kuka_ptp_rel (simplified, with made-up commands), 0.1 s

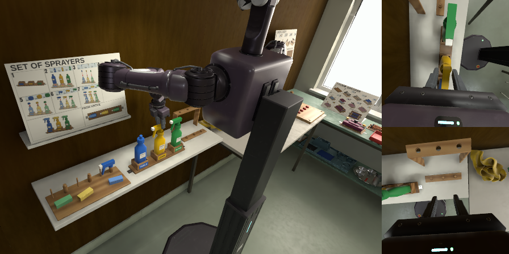R joints 104 71 -124 121 -62 -15 137, 413 -300 1052, 18 0 -98, -1 -100 0, 40. L joints 83 31 -102 102 -67 -5 69, 434 53 1031, 0 -17 -99, -100 1 0, 33. Torso joints 919. Base. Camera -351 731 1691, 55 -65 -53, -70 -70 13

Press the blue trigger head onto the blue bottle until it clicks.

R: PTP_REL {A1 0.30, A2 0.10, A3 0.14, A4 0.22, A5 -0.40, A6 0.16, A7 0.19}
L: PTP_REL {A1 1.87, A2 1.64, A3 0.42, A4 2.32, A5 -1.04, A6 0.79, A7 0.86}
SET_torso({t1 -2.1})
